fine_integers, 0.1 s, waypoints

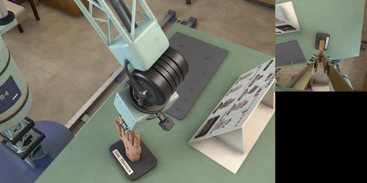R 678 83 250, -33 13 -93, -37 -93 0, 16. Base. Camera 972 -275 968, -37 51 -78, 84 55 -5
67844,8312,25025,-29750,5665,5512,1565,0,0,0

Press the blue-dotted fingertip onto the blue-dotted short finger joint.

67716,8479,23745,-29763,5671,5477,816,1,-59,1
